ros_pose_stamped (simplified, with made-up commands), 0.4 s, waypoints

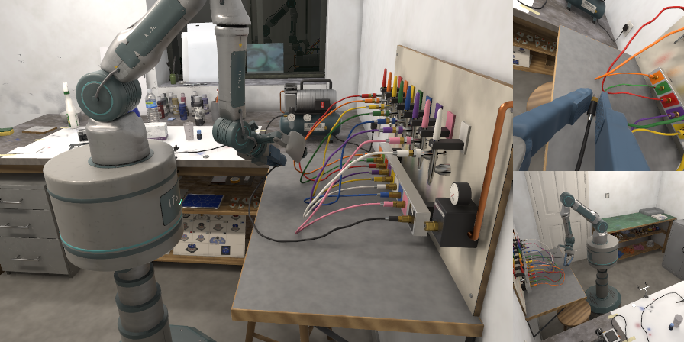R 459 161 950, 44 69 -57, 90 -34 28, 12. Base. Camera 543 -915 1363, -14 91 -38, 99 13 -4
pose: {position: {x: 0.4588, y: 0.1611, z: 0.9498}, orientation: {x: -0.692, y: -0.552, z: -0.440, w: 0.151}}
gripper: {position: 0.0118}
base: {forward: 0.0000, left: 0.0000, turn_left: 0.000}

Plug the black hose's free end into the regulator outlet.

pose: {position: {x: 0.4940, y: 0.0315, z: 1.0211}, orientation: {x: -0.759, y: -0.485, z: -0.434, w: 0.017}}
gripper: {position: 0.0085}
base: {forward: -0.0001, left: 0.0001, turn_left: 0.000}
